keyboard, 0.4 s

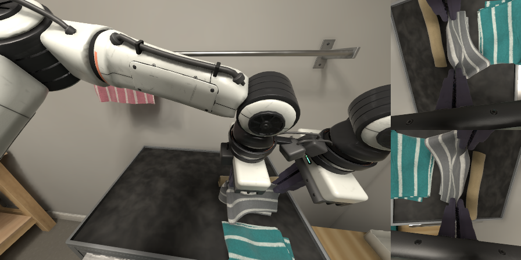R 223 297 236, -2 93 37, 9 -37 92, 4. L 105 288 247, 8 93 36, -8 36 -93, 3. Base. Head 15 28. Camera 1400, 0 47 88, 100 0 0

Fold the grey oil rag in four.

R> a22 r2 w25 k4 q13 L> a20 r3 s6 k4 q13 j1
